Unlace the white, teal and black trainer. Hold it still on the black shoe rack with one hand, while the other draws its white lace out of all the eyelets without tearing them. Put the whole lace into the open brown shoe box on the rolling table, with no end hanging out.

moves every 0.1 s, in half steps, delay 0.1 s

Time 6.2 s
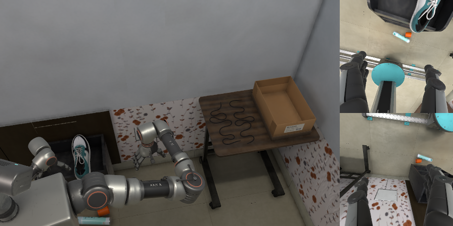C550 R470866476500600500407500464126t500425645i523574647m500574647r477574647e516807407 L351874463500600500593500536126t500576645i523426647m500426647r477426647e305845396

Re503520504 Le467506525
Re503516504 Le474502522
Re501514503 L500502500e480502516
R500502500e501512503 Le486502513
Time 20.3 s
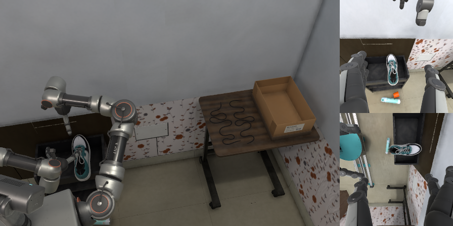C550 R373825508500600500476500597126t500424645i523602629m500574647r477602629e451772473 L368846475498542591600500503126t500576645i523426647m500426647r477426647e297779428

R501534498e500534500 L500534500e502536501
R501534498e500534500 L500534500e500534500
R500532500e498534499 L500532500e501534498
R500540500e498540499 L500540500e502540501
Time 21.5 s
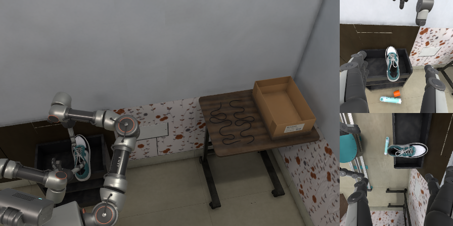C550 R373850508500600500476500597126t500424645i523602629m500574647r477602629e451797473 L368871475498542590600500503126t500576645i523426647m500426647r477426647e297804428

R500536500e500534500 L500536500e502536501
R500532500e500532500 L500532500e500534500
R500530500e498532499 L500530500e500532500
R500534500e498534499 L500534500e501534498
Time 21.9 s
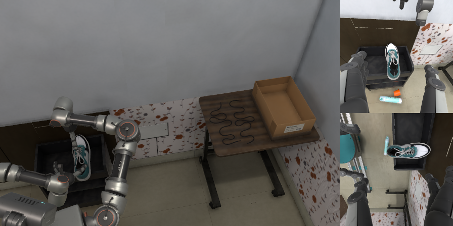C550 R373859508500600500476500597126t500424645i523602629m500574647r477602629e451807473 L368880475498542590600500503126t500576645i523426647m500426647r477426647e297814428

R500540500e500540500 L500540500e502540501
R500540500e500540500 L500540500e502540501
R500538500e500538500 L500538500e502538501
R500536500e500536500 L500536500e502538501
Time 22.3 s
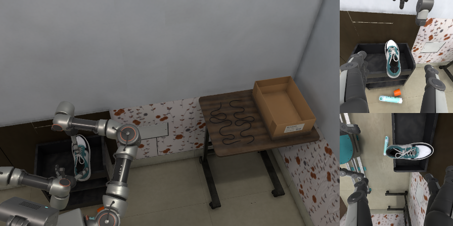C550 R373866508500600500476500597126t500424645i523602629m500574647r477602629e451813473 L368888475498542590600500503126t500576645i523426647m500426647r477426647e297820428

R500536500e500534500 L500536500e502536501
R500536500e500534500 L500536500e502536501
R500530500e500534500 L500530500e500532500
R500530500e500532500 L500530500e500532500
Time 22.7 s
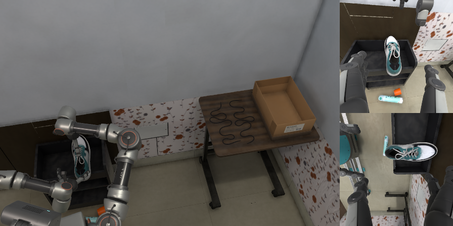C550 R373874508500600500476500597126t500424645i523602629m500574647r477602629e451821473 L368896475498542591600500503126t500576645i523426647m500426647r477426647e297828428

R500532500e500532500 L500532500e500532500
R500532500e498532499 L500532500e501532498
R500538500e500538500 L500538500e501538498
R500542500e500540500 L500540500e502542501
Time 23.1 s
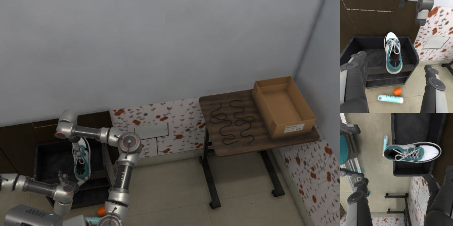C550 R373881508500600500476500597126t500424645i523602629m500574647r477602629e451828473 L368903475498543590600500503126t500576645i523426647m500426647r477426647e297835428

R500538500e500538500 L500536500e500538500
R500538500e500538500 L500538500e500538500
R500536500e500538500 L500538500e502538501
R500536500e500536500 L500536500e502536501
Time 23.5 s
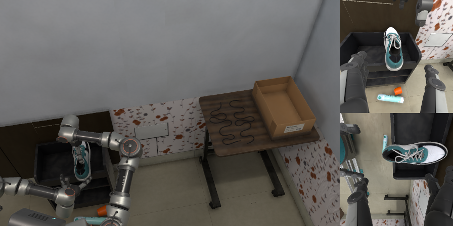C550 R373890508500600500476500597126t500424645i523602629m500574647r477602629e451837473 L368911475498542590600500503126t500576645i523426647m500426647r477426647e297844428

R500534500e500534500 L500534500e500536500
R500530500e498532499 L500530500e500532500
R500524500e498530499 L500524500e499528497
R500518500e498522499 L498518499e499522497
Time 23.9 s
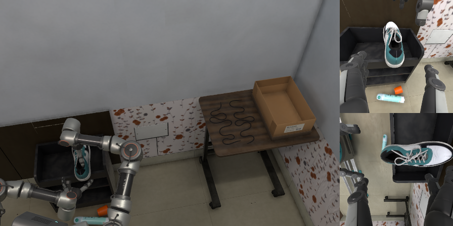C550 R373897508500600500476500597126t500424645i523602629m500574647r477602629e451845473 L368919475498543590600500503126t500576645i523426647m500426647r477426647e297852428

R500510500e498512499 L498510499e498512499
L500504500
hold
hold
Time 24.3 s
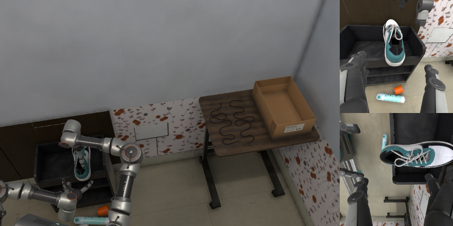C550 R373900508500600500476500597126t500424645i523602629m500574647r477602629e451848472 L368921474498542590600500503126t500576645i523426647m500426647r477426647e297855428

hold
hold
R499508511t500503500m500497500 L500510516t500497500i500503500m500503500r500503500
R494514522t500509500m500491500 L499516534502500501500t500491500i500509500m500509500r500509500
R491520532t500512500m500488500 L497518537t500488500i500512500m500512500r500512500
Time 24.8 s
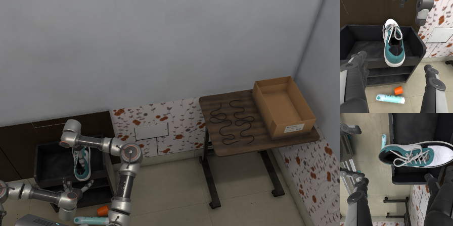C550 R373901510500600500476500597126t500426645i523602629m500572647r477602629e450848473 L368922477498542591600500503126t500574645i523428647m500428647r477428647e297855428

R491520536t500511500m500489500 L498516531t500492500i500502500m500502500r500502500
R493518533t500509499m500489499 L499510518t500495502i500501501m500501501r500501501
R493514524t500507500m500489500 L499504506t500503500i500502500m500502500r500502500
R498508512t500506500m500489500 Lt500500499
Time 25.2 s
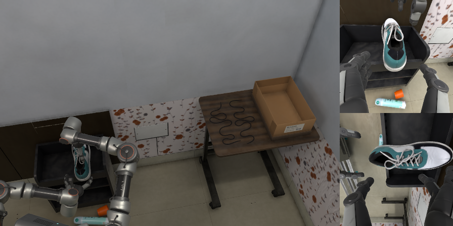C550 R371905517500600499476500597101t500439645i523602629m500557647r477602629e445851474 L368925483497542591600500503113t500565646i523434647m500434647r477434647e297858428

Rt500506500m500488499 Lt500498498i500503499m500503499r500503499
Rt500507499m500488495 Lt500496499i500502499m500502499r500502499
Rt500508499m500488490 Lt500496501i500501500m500501500r500501500
Rt500508499m500487485 Lt500488502i500507501m500507501r500507501
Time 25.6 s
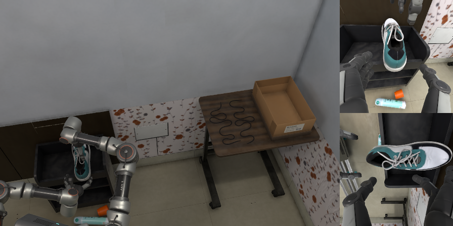C550 R371905518500600500476500597079t500446645i523602629m500542644r477602629e445852475 L368925483497542591600500503106t500563645i523439647m500439647r477439647e297858428

Rt500509498m500489488 Lt500499500i500501500m500501500r500501500
Rt500509495m500489493 Lt500494501i500504501m500504501r500504501
Rt500510492m500490498 Lt500504498i500497499m500497499r500497499
Rt500510489m500488500 Lt500504499
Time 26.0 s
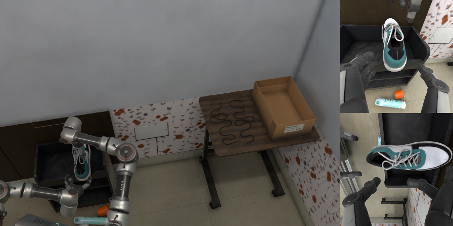C550 R371905518500600500476500597054t500456642i523602629m500528631r477602629e445852475 L368925483497542591600500503098t500558646i523442647m500442647r477442647e297858428

Rt500512488m500488500 Lt500504499
Rt500510491m500489500 Li500499500m500499500r500499500
Rt500508495m500495500
Rt500506499m500496500
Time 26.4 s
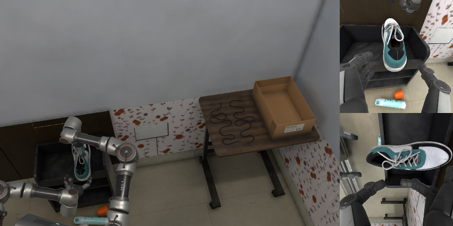C550 R371905518500600500476500597028t500469629i523602629m500515631r477602629e445852474 L368925483497542591600500503104t500562645i523440646m500440646r477440646e297858428

Rt500506501
Rt500509501
Rt500513500
Rt500504498i500499501m500495497r500499501
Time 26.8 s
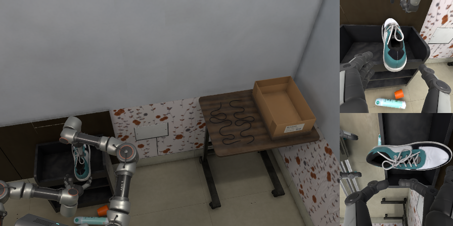C550 R371905518500600500476500597018t500477630i523602629m500512631r477602629e445852474 L368925483497542591600500503104t500562645i523440647m500440647r477440647e297858428

Rt500502499i500501500m500500499r500501500
Rt500504499m500501500
Rt500504500 L499504506
Rt500505500m500501501 L498510520
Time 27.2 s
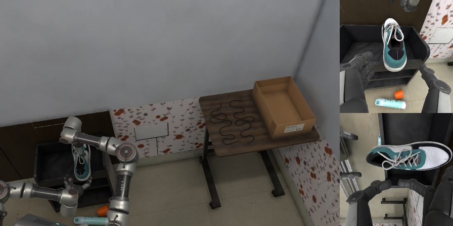C550 R371905518500600500476500597012t500482629i523603629m500511630r477603629e445852474 L368925483497542591600500503104t500562645i523440647m500440647r477440647e297858428

Rt500503498i500499501m500494497r500499501 L496516535499502502500
Rt500501500i500501499m500500501r500501499 L494522547497506501500
Rt500501501m500501501 L492524551498506499500
Rt500501501 L493522544500506500500
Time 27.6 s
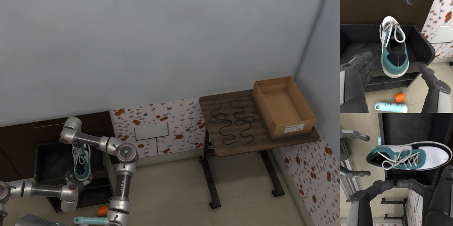C550 R371905518500600500476500597008t500485629i523601631m500510630r477601631e445852474 L366930492500543590600501500104t500562645i523440647m500440647r477440647e295862429

Ri500502498r500502498 L498518536
L499514530
L500514528
L500512525
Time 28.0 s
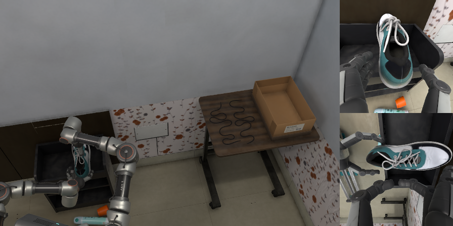C550 R371905518500600500476500597008t500486629i523601631m500512631r477601631e445852474 L366933499501543590600501498104t500562645i523440647m500440647r477440647e296864429

L499508518
L500504509
hold
hold
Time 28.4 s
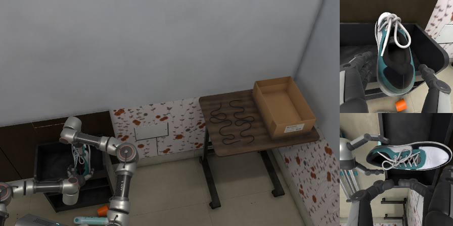C550 R371905518500600500476500597008t500486629i523601631m500512631r477601631e445852474 L366935502501543590600501498104t500561645i523440647m500440647r477440647e296866430

Lt500497500i500502500m500502500r500502500
Lt500494500i500505500m500505500r500505500
Lt500495500
Li500505500m500505500r500505500
Li500505500m500505500r500505500
Lt500499500i500505500m500505500r500505500
Lt500498500i500505500m500505500r500505500
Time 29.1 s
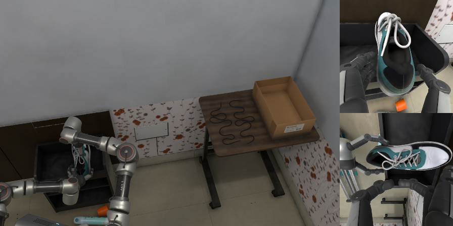C550 R371905518500600500476500597008t500486629i523601631m500512631r477601631e445852475 L366935502501543590600501498093t500557645i523446647m500446647r477446647e296866430

Lt500497500i500505500m500505500r500505500
Lt500496500i500505500m500505500r500501500
Lt500496500i500505500m500505500r500499500
Lt500496500i500505500m500505500
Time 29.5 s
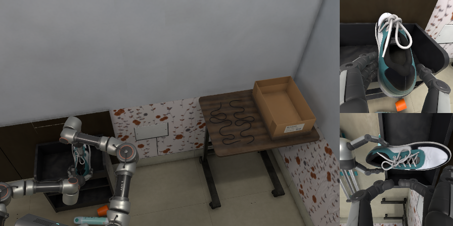C550 R371905518500600500476500597008t500486629i523601631m500512631r477601631e445852475 L366935502501543590600501498086t500555645i523452647m500452647r477450646e296866430

Lt500496500i500505500m500505500
Lt500495500i500505500m500499500
Lt500498500i500505500m500499500
Lt500496500i500502500m500503500r500502500
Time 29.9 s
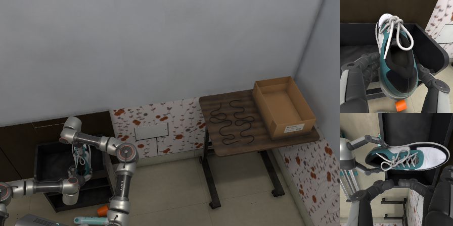C550 R371905518500600500476500597008t500486629i523601631m500512631r477601631e445852474 L366935502501543590600501498079t500551645i523456647m500454647r477449647e296866430

Lt500487500i500506500m500508500r500507501
Lt500478498i500511499m500513499r500512500
Lt500476498i500513499m500513499r500512500
Lt500475497i500515499m500515499r500512500
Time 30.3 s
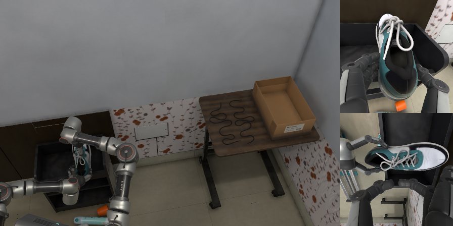C550 R371905518500600500476500597008t500486629i523601631m500512631r477601631e445852474 L366935502501543590600501498076t500549645i523457647m500455647r477452647e296866430

Li500516499m500516499r500513500
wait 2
R497500514
R493502528
R491504541
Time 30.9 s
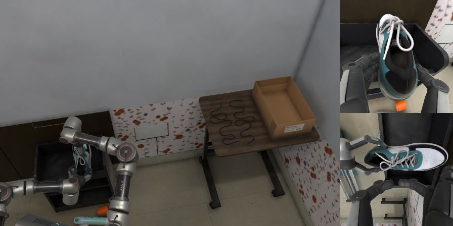C550 R370905519500600500476500597008t500486629i523601631m500512631r477601631e444852475 L366935502501543590600501498075t500548645i523458647m500456647r477452647e296866430

R490506550
R492506543
R496502532
R497500517
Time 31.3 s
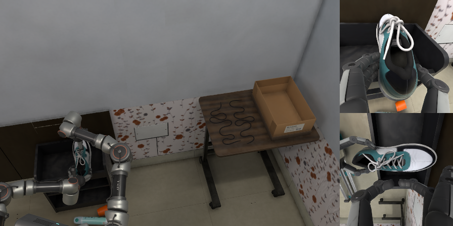C550 R368906529500600499476501597008t500486629i523601631m500512631r477601631e436854476 L366935502501543590600501498075t500548645i523458647m500456647r477452647e296866430

hold
hold
R502500501
R500502500501504498500
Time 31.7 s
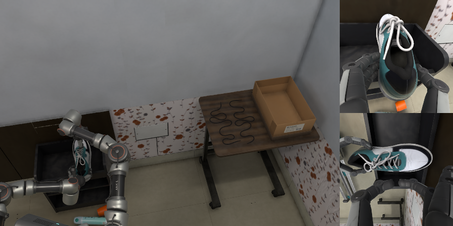C550 R368906531500600500476500597008t500486629i523601631m500512631r477601631e434855476 L366935502501543590600501498075t500548645i523458647m500456647r477452647e296866430

R495504497504514497500e497490498
R490508497506522497500
R489508496508528498500
R487510495510532499500
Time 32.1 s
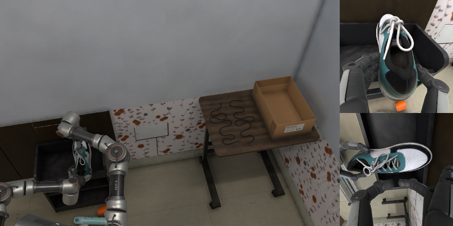C550 R367908530502600503488497599008t500486629i523601631m500512631r477601631e433853476 L366935502501543590600501498075t500548645i523458647m500456647r477452647e296866430

R487510495511534497500
R487510495509534496500
R487512495509532496500
R485512494511532497500
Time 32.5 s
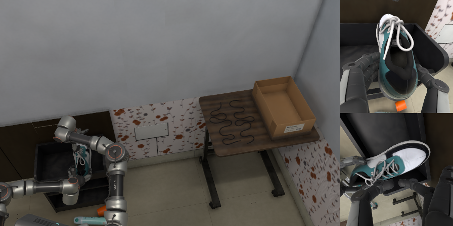C550 R364910529506599510514489598008t500486629i523601631m500512631r477601631e432853476 L366935502501543590600501498075t500548645i523458647m500456647r477452647e296866430

R485510494511532497500
R487510495508532498500e480492498
R486512497508532498500
R486510497509532496500
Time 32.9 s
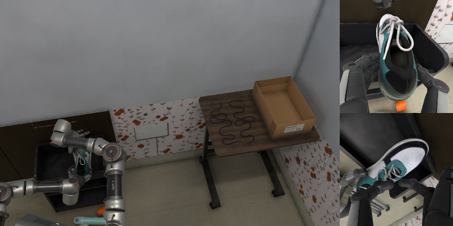C550 R361912528511598515537482591008t500486629i523601631m500512631r477601631e428852475 L366935502501543590600501498075t500548645i523458647m500456647r477452647e296866430

R487512495509532496500
R485512494511534497500
R487512495509534496500
R489512496509530496500
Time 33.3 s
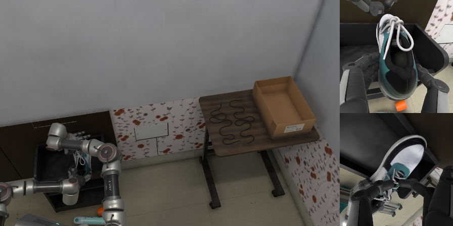C550 R358915527518597518559474577008t500486629i523601631m500512631r477601631e423852475 L366935502501543590600501498075t500548645i523458647m500456647r477452647e296866430

R492514498508522498500
R496514500504514500500
R501518503
R504520505
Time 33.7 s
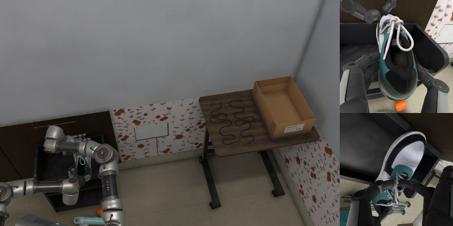C550 R357918527522595520569470566008t500486629i523601631m500512631r477601631e419854475 L366935502501543590600501498075t500548645i523458647m500456647r477452647e296866430

R504520505e496504503
R504518505
R503510502500500500500
hold
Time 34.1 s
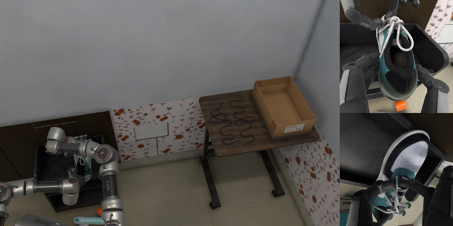C550 R357921528522595520569470566008t500486629i523601631m500511630r477601631e419855475 L366935502501543590600501498075t500548645i523458647m500456647r477452647e296866430

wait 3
Rt500505500i500502498m500496501r500502498
hold
Rt500505500m500495500
R500506500t500504500m500499500
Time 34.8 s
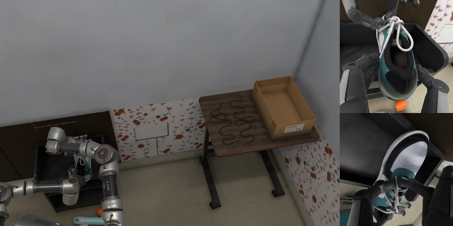C550 R358921528523595520569470566003t500489629i523600631m500510631r477600631e419855475 L366935502501543590600501498075t500548645i523458647m500456647r477453647e296866430

Rt500504500
Rt500504500
Rt500504500
Rt500500499i500502498m500496498r500502498
Rt500502498i500499501m500493497r500499501
Ri500496504r500496504
Ri500494505r500494505
Ri500494504r500494504
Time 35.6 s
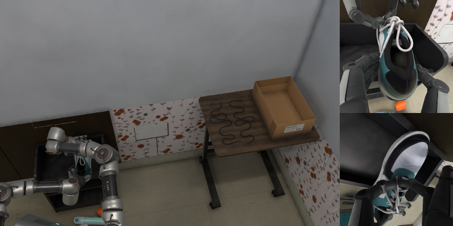C550 R357921528523595520569470566001t500492629i523597634m500511631r477597634e419855475 L366935502501543590600501498075t500549645i523458647m500456647r477453647e296866430

Ri500495504r500495504
hold
Ri500495503r500495503
Ri500499501r500499501
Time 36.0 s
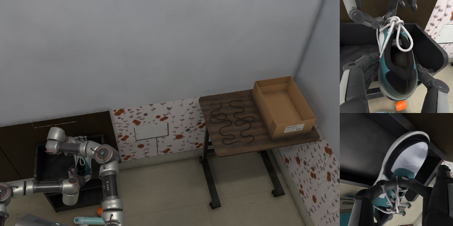C550 R357921528523595520569470566001t500492629i523592638m500510631r477592638e419855475 L366935502501543590600501498075t500549645i523458647m500456647r477453647e296866430

R500500500
R501494498i500498501r500498501
R501490498i500499500r500499500
R499488497
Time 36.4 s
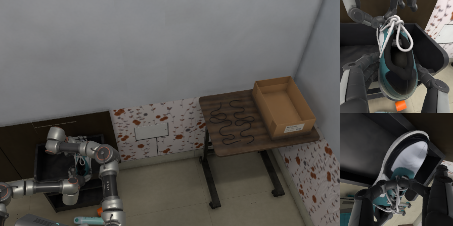C550 R358921528523595519569470566000t500492629i523589640m500510631r477589640e419855475 L366935502501543590600501498075t500548645i523458647m500456647r477453647e296866430

R498492499i500504497r500504497
R500496500
hold
hold
R496484495
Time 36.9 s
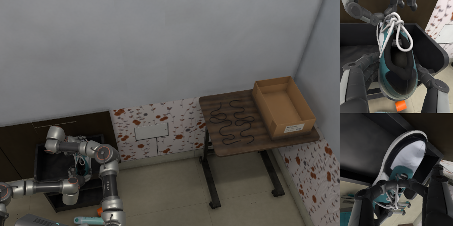C550 R357919527523595519569470566000t500492629i523586642m500510631r477586642e419854475 L366935502501543590600501498075t500548645i523458647m500456647r477453647e296866430

R492470491t500506496i500506496m500489494r500506496
R489462487t500510493m500483489
R489460487t500512491i500504497m500480486r500504497
R489458487i500502499m500480486r500502499
